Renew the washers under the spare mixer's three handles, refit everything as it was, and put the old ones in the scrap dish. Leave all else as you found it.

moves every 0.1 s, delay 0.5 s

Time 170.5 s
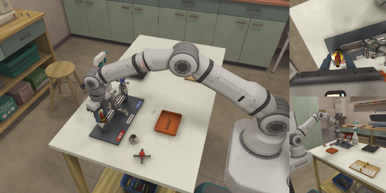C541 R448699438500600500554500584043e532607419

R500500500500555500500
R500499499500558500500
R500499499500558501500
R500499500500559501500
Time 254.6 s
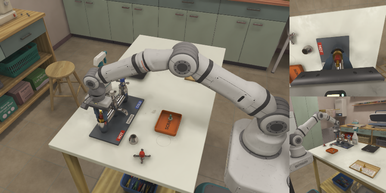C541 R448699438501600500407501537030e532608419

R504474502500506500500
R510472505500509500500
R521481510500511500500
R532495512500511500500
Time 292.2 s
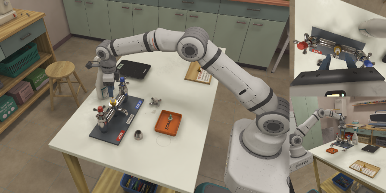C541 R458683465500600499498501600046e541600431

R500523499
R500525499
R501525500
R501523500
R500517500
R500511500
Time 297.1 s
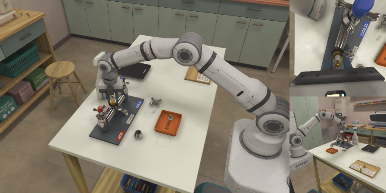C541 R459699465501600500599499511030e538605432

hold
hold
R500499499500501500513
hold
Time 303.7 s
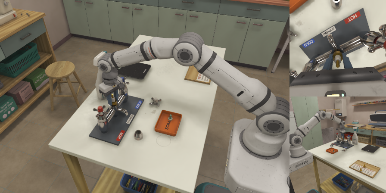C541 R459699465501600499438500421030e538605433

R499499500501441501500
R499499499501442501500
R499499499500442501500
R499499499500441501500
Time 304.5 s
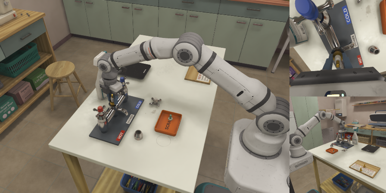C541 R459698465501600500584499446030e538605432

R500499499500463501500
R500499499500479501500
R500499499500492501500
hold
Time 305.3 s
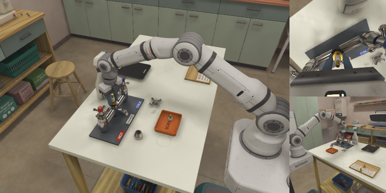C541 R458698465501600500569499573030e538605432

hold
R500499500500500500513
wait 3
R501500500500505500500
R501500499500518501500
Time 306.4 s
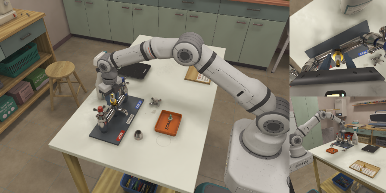C541 R458698465501600500567499574043e538605432

R501499500500559500500
R501500500500559500500
R500500500500558501500
R500500500500558501500
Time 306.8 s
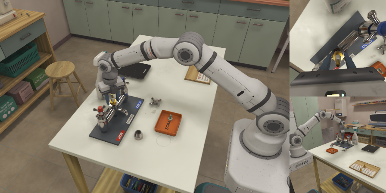C541 R458698465500600500591500540043e538605432

R500499500499558500500
R500500500499559500500
R500500500499559500500
R501500500500558500500
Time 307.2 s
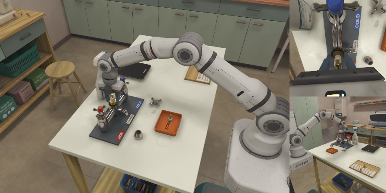C541 R459698465500600500591500459043e538605432

R501499500500558500500
R500499500500559500500
R500500500499559500500
R500500500499558501500
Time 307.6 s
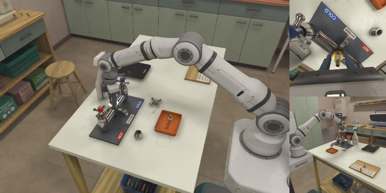C541 R458698465500600500531500405043e538605432

R500500500500558501500
R500499500500559500500
R500500499499559500500
R500500500499558500500
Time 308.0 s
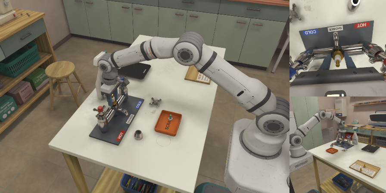C541 R459698465500600500451500413043e538605432

R501499500500558500500
R501499500500558500500
R500500500500559501500
R500500500500559501500
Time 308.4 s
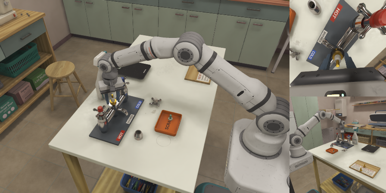C541 R458698465500600500402500478043e538605432

R500499500500555500500
R500499499499545500500
R500500500500533500500
R500500500500517500500
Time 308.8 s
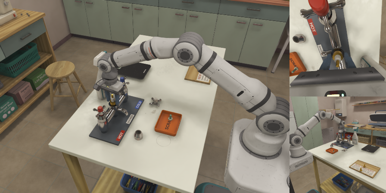C541 R459698465501600500418500558043e538605432

R500500500
hold
R501500500500500500478
hold
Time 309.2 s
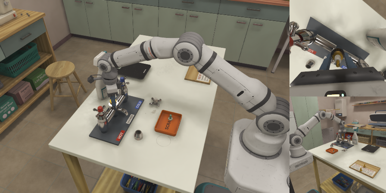C541 R458698465500600500481500598043e538605432

R500499500
hold
hold
hold
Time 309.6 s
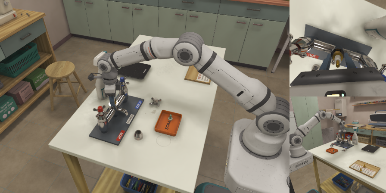C541 R458698465500600500496500600043e538605432

R500499500500495500500
R500499500500482500500
R500499500500468500500
R500499500500454500500
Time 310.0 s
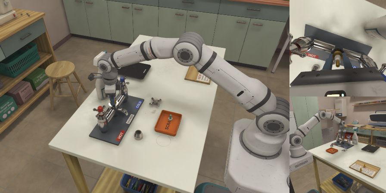C541 R459698465500600500496500600030e538605432

R500499500500446500500
R500499500501442500500
R500499500501442500500
R500499500501442500500
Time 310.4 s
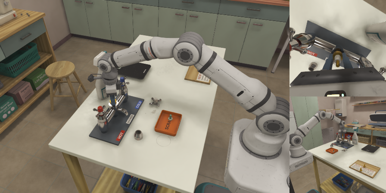C541 R459698465500600500479500598030e538605432

R500499500501441500500
R500499500501441500500
R500499500501441500500
R500499500501442500500
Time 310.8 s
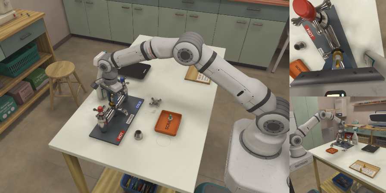C541 R459698465500600500417500556030e538605432

R500499500501442500500
R500499500501441500500
R500499500501441501500
R500499500501441501500
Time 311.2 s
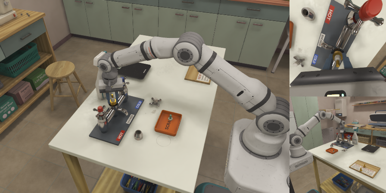C541 R459698465500600499403500477030e538605432

R500499500501442501500
R500499500501442501500
R500499500501441501500
R500499500501441501500
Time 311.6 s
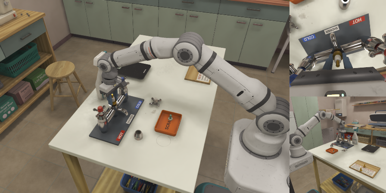C541 R459698465501600499452500412030e538605432

R500499500501442501500
R500499500501442501500
R500499500501441501500
R500499500501441501500
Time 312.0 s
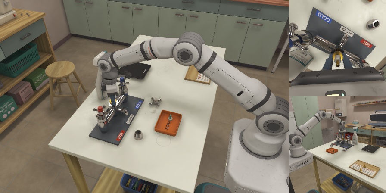C541 R459698465501600499533499406030e538605432

R500499500501442501500
R500499500501442501500
R500499500500445501500
R500499500500454501500
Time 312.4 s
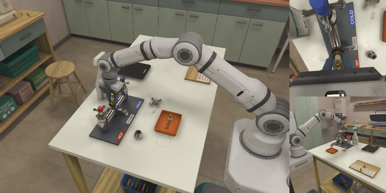C541 R459698465501600500592499461030e538605432

R500499500500467501500
R500499500500483501500
hold
hold
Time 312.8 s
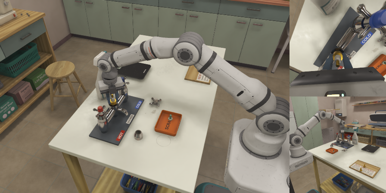C541 R459698465501600500591499542030e538605432

R500499500500500501513
hold
hold
R500500500
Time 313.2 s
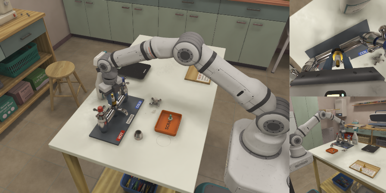C541 R459698465501600500568500574030e538605432

R500500500500501500500
R500500500500511500500
R500500500500524500500
R500500500500540500500
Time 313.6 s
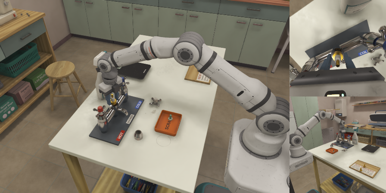C541 R459698465500600500568500574043e538605432

R500500500500551500500
R500500500500557500500
R501500500500558500500
R501500500499558500500
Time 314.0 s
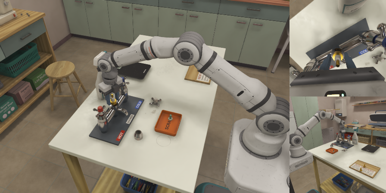C541 R458698465500600500575500566043e538605432

R500499500499558501500
R500499500500559500500
R500499499500559500500
R500500499500558500500
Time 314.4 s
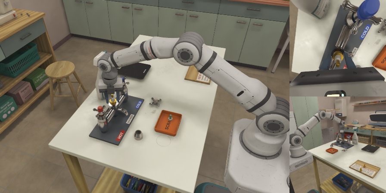C541 R458698465500600500600500500043e538605432

R500500500500558500500
R500500500499559500500
R500500500499559501500
R501499500500558501500
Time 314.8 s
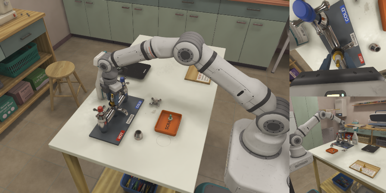C541 R458698465500600500567500426043e538605432

R501499500500558500500
R500500500499559500500
R500501500499559500500
R500500500500558500500
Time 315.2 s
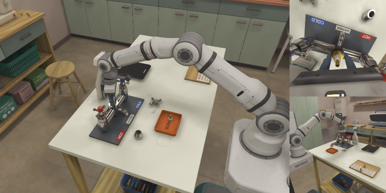C541 R458698465500600500490500401043e538605432

R500499500500558500500
R500499500500558501500
R501500500500559501500
R501499500499559500500
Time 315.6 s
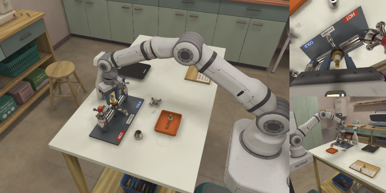C541 R458698465500600500419500441043e538605432

R500500500499558500500
R500500500500558500500
R500500500500558500500
R500499500500551501500
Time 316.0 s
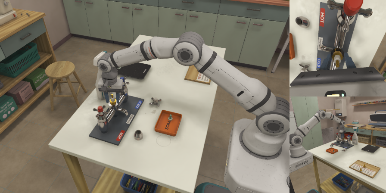C541 R458698465500600500402500519043e538605432

R500500500500541501500
R500499500500524500500
R500499500500510500500
R500500500
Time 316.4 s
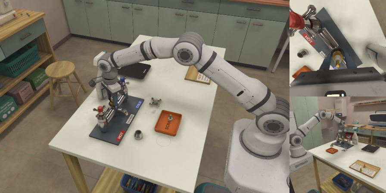C541 R459698465501600500449500586043e538605432

R501500500500500500478
hold
hold
hold
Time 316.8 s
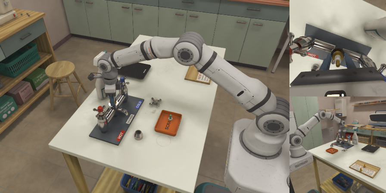C541 R458698465500600500495500600043e538605432

hold
hold
R500500500500499500500
R500500500500489500500
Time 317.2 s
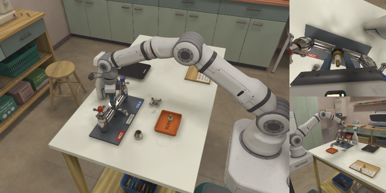C541 R459698465500600500496500600034e538605432

R500500500500475500500
R500500500500460500500
R500500500500449500500
R500500500500444500500
R500500500501442500500
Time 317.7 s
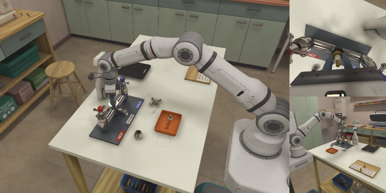C541 R459698465500600500494500600030e538605432

R500500500501442500500
R500500500501441500500
R500500500501441500500
R500500500501441500500
